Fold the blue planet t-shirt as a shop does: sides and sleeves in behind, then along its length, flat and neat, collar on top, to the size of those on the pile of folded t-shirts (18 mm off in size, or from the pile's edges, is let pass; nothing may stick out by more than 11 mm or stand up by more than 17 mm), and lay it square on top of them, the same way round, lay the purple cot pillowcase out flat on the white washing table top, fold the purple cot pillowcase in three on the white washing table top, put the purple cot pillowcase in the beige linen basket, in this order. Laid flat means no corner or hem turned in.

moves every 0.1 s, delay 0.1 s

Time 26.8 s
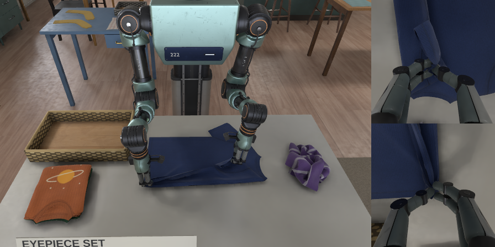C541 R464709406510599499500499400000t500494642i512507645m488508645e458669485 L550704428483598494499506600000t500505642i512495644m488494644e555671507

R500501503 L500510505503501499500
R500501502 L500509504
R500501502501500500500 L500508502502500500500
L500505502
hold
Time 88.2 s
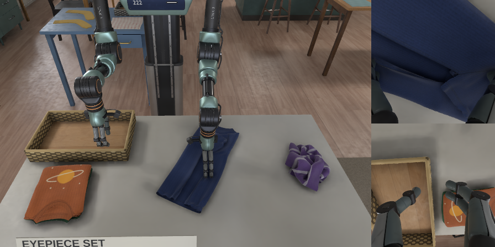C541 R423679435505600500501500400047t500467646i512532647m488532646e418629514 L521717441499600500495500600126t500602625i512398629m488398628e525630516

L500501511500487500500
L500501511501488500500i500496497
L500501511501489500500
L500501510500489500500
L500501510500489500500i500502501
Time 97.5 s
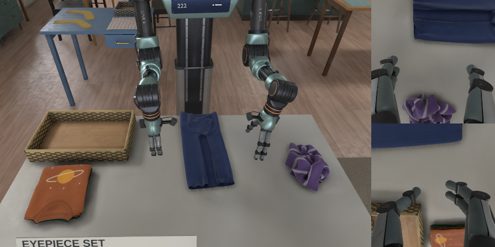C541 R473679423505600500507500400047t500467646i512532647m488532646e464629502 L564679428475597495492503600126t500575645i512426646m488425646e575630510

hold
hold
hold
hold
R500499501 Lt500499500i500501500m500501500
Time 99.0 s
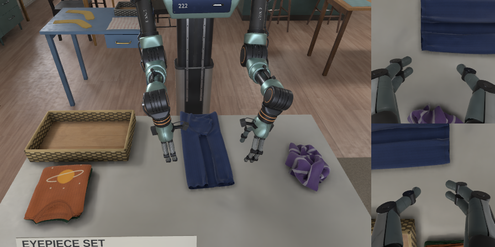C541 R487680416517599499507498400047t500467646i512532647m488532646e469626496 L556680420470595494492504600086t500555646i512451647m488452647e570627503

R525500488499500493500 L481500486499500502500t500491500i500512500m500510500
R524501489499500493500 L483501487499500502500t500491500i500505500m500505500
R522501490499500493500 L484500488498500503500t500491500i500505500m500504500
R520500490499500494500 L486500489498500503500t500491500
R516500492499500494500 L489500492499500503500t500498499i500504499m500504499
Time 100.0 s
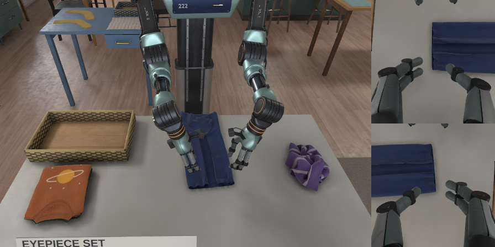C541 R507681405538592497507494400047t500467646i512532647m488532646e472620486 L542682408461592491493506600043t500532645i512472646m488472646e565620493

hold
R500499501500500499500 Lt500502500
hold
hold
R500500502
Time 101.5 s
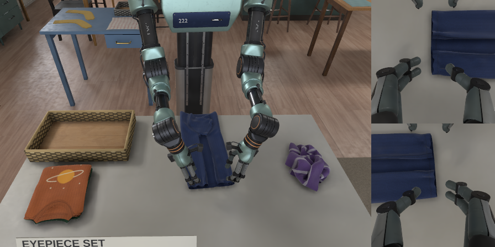C541 R508698405541591496507493401047t500467646i512532647m488532646e471635485 L541698407460591491493507599047t500533645i512469647m488469647e566636492

R500518501e500520498 L500518501e501520498
R500513501e500520498 L500512501e500520498
L500505501
hold
R500498501
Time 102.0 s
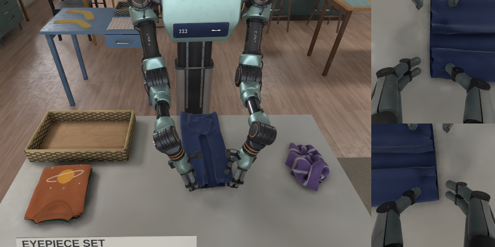C541 R508707405541591497507493400047t500467646i512532647m488532646e471645486 L541707407460591491493507600047t500533645i512469647m488469647e565646493

hold
hold
R500502501 L500502501
R500504501 L500505502501500501500
R500506502501500500500 L500507503
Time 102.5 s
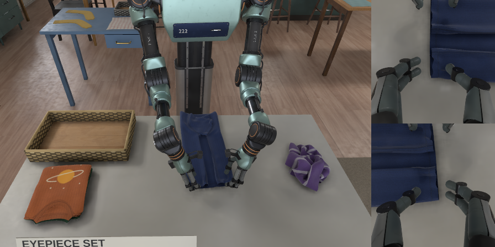C541 R508707405541591496507493401047t500467646i512532647m488532646e471645486 L541707407460591491493507599047t500533645i512469647m488469647e565645492

R500507502 L500507503
R500507502501500500500 L500507503501500500500
R499506502 L500506503
hold
hold
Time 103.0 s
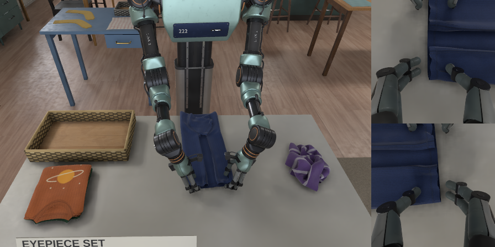C541 R508711405541591498507495400047t500467646i512532647m488532646e471644485 L541710408459591492493505600047t500533645i512469647m488469647e566645492

hold
R500500501 L500501501
R500502501 L500502501
hold
hold
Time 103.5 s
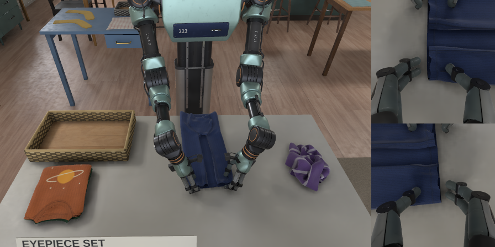C541 R508711405541591498507495400047t500467646i512532647m488532646e471644484 L541712408460591492493505600047t500533645i512469647m488469647e566645492

R500499501
hold
L500500501
R500501501 L500501501
R500502501 L500502501
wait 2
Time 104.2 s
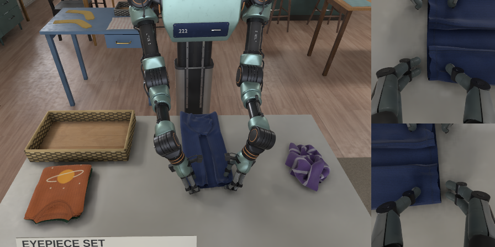C541 R508712405541591498507495400047t500467646i512532647m488532646e471644484 L541712408459591492493505600047t500533645i512469647m488469647e566644491

Rt500499500
hold
Rt500504500i500496500m500496500 Lt500496500i500504500m500504500
R499501503t500505500i500495500m500495500 L500501503t500495500i500505500m500505500
R499501505i500495500 L500501505i500505500
R499501506t500505500i500495500m500495500 L500501506t500495500i500505500m500505500
R500501506t500505500i500495500m500495500 L499501506t500495500i500505500m500505500
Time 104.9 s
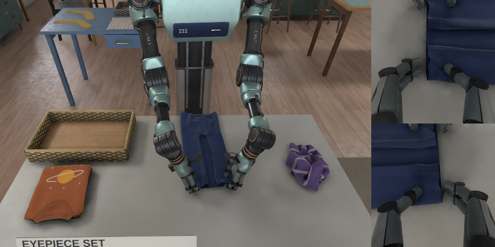C541 R508712406541591498507495400040t500470645i512528647m488528646e471644485 L541712409459591492493505600040t500529645i512473647m488472647e566645492

R500501506t500505500i500495500 L499501506499500500500t500496500i500505500m500505500
R499501506t500505500i500495500m500495500 L499501507t500496500i500505500m500505500
R499501506t500505500i500495500 L499502507t500496500i500505500m500505500
R500501506499499500500t500504500i500495500m500495500 L499502506t500496500i500505500m500505500
R500501507t500504500i500495500m500495500 L499502507t500496501i500505500m500505500
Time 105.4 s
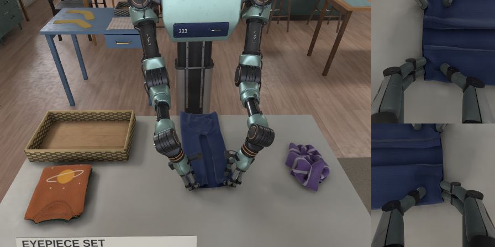C541 R508712408541591498507494400027t500478645i512521647m488523646e471646487 L541712411460591491493507600027t500522645i512480647m488477647e566647495

R500501507t500504500i500495500m500495500 L499502507i500505500m500505500
R500502507t500504500i500495500m500495500 L499502507t500496501i500505500m500506500
R500502507t500504501i500495500m500495500 L499502507t500496500i500505500
R499502507t500504501i500495500m500495500 L499502508500500500500t500495500i500505500m500506500
R499502507t500504501i500495500m500494500 L499502508t500495500i500505500m500506500
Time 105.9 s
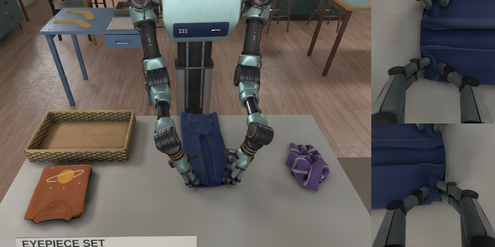C541 R508712410541591497508493401015t500484645i512514647m488519647e471648490 L541712413460591491493507599015t500515645i512487647m488480647e565648498

Rt500505500i500494500 Lt500496500i500505500m500506499
R500502504t500506500i500494500m500493500 Lt500495500i500506500m500507499
Rt500506499i500494499m500493499 Lt500495500i500506499m500507499
Rt500506499i500494499m500492499 Lt500495500i500506499
Rt500506500i500494500m500492499 Lt500495500i500507500m500506500
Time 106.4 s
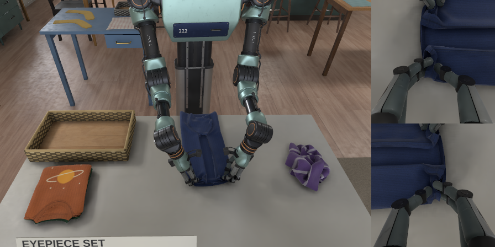C541 R507711411541591497508493401004t500490646i512507647m488516648e471648491 L541712414460591490493508599003t500509646i512493647m488485647e565649499

Rt500506500i500494500m500492499 Lt500494499i500506499m500506499
Rt500501499m500492499 Lt500498499i500507499m500507499
Rm500491498 Li500504498m500507499
Ri500496498 Lm500507499
Rm500491498 Lm500507499
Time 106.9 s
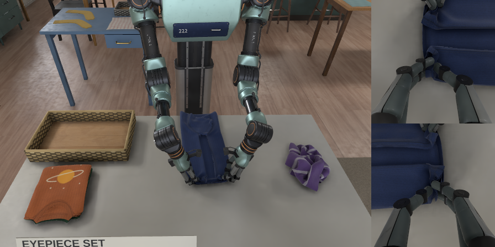C541 R508711411541591496508493401000t500490647i512504648m488511648e471648491 L541711414460591490493508599001t500509647i512494648m488488648e565649499

Lm500508499
Rm500492499
Rm500492499 Lm500509499
Rm500493499 Lm500509498
R500504504t500514494i500489495m500487494 Lm500510498
Rt500525486i500480489m500479488 Lt500492497i500507497m500509496
Rt500533478i500474484m500472483 Lt500480490i500516492m500518491
Rt500532479m500474485 Lt500471482i500524487m500526486
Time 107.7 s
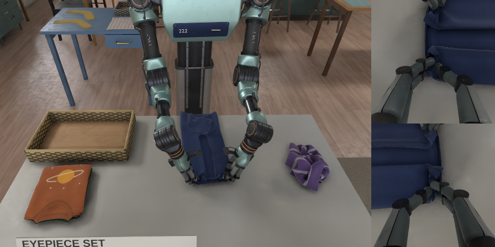C541 R508711411541591496508493401000t500491646i512503647m488506648e471648491 L541711414460591490493508599000t500509647i512495648m488491649e565649499

Rt500531480 Lt500468479i500526485m500527485
Li500526485
Lt500470480
hold
R499501504500500500500 L499502505
R499499506500500499500 L499499506501500501500
R499496508500500498500 L499496508500500502500
R499492509499500498500 L499493508499500502500
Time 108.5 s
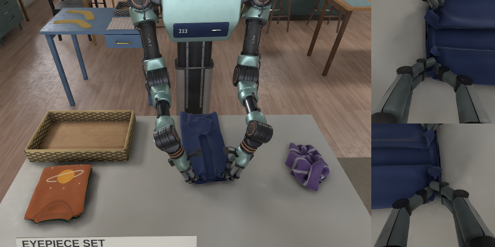C541 R507711412542591496508493401000t500492645i512502647m488506647e471649493 L541711415459591490493507599000t500507646i512497647m488493647e565650500

R499490509499500498500t500525485i500479489m500479489 L499491509499500502500t500475485i500520489m500521489
R500489509499500497500t500520490i500484492m500484492 L499489508499500503500t500481490i500516492m500517492
R499489508t500515493i500487494m500487494 L500489508499500503500t500485493i500512494m500513494
R499490508499500498500 L500489507498501502500t500485492
R500491507499500498500 L500491507499501502500
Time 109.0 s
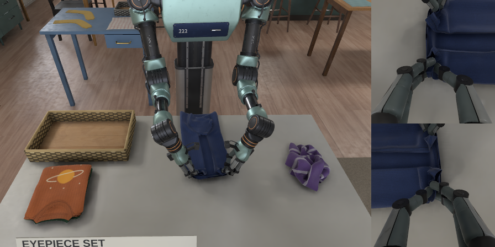C541 R507707416545589495508491401000t500492646i512502647m488506647e470652498 L540707418455589489492509599000t500507646i512497647m488493648e565652505

R500493507500500498500m500487494 L500492506499500502500
R500494505500500498500 L500494504
hold
hold
hold
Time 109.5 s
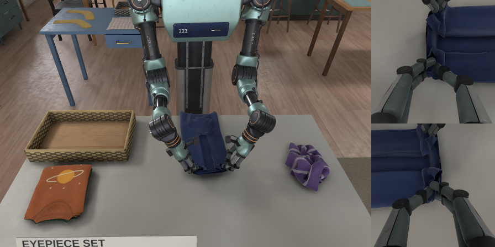C541 R507704418548588495507490401000t500491646i512502647m488506647e470653501 L540704421453588487492510599000t500508646i512497647m488493648e565653508

L500499501
hold
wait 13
R499496504499500499500 L500496504499500501500
R499492507499499498500 L500492507499500502500
R499489510499499497500 L500490510498501503500
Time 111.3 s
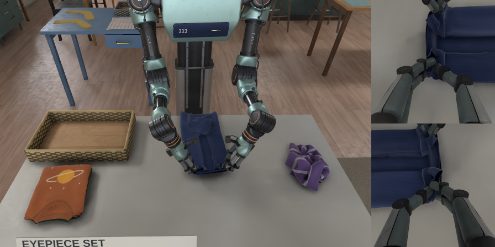C541 R507704418548587494507490401000t500491646i512502647m488506647e470653501 L540704421453587487492510599000t500508646i512497647m488493648e565654508

R499487510499500497500 L499488511498501503500
R498487512499500496500 L499487512498501503500
R498486513498499496500 L499485513498500504500
R498486514498499496500 L499485514498500505500
R499485514498499495500 L499485515498501505500
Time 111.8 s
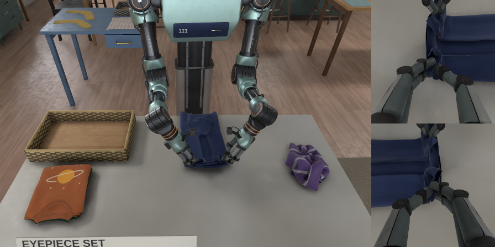C541 R506698424553584493508487401000t500491646i512502647m488506647e468655507 L540698426448584485493513599000t500508646i512497647m488493648e566656514

R498484515499499495500 L499485515498501504500
R498484516498499496500 L500485516498501504500
R499484516498500496500 L499484516497501503500
R499485516498500496500 L499484516497501503500
R499485515498499496500 L499485516497500503500
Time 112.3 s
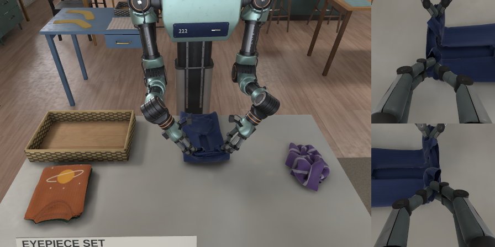C541 R506690431559580491507483402000t500491646i512502647m488506647e466658515 L540690433442580482493517598000t500508646i512497647m488493648e567658522

R498486515498499497500 L499486515498500503500
R498487515498499497500 L499487514498501503500
R499488513498499497500 L499488513498501503500
R499490511 L500490512498501502500
R499492509499500498500 L499492510498501502500
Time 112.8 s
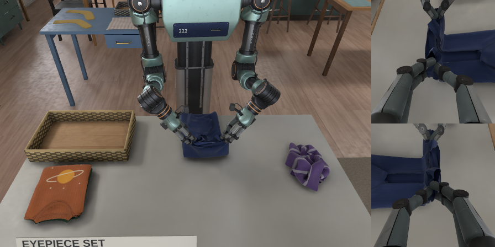C541 R505683438564576488508479403000t500492646i512502647m488506647e464659522 L539683440438576479493521598000t500508646i512497647m488493648e568659529

R500495507
R500497503 L500498502
L500499501
hold
hold
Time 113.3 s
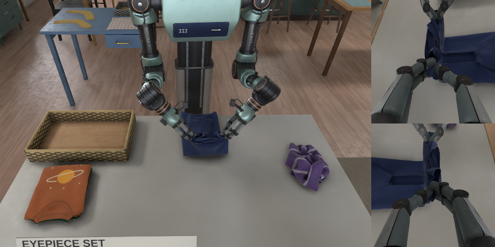C541 R505681440565575488507478403000t500492646i512502647m488506647e464659524 L539681443437574478493522597000t500508646i512497647m488493648e569659532

hold
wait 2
B496500500
B485500500
B470500500
B455500500
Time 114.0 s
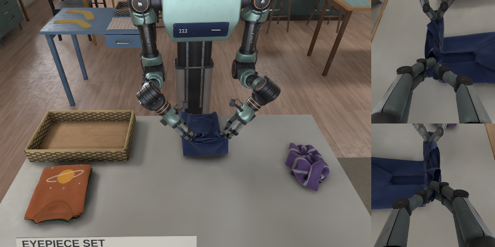C541 R505681441565575488507478403000t500492646i512502647m488506647e464659526 L539682444437574479493522597000t500508646i512497647m488493648e569659534

B444500500
B440500500
B441500500
B448500500
B461500500
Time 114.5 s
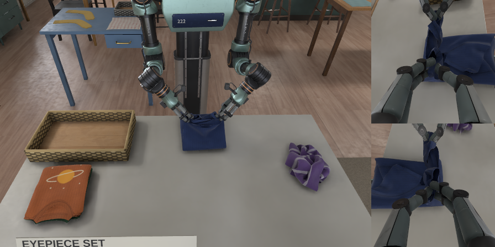C541 R503681470565575487507477403000t500492646i512502647m488506647e462659553 L537681473437574478493523597000t500508646i512497647m488493648e567659561

B476500500
hold
hold
hold
hold
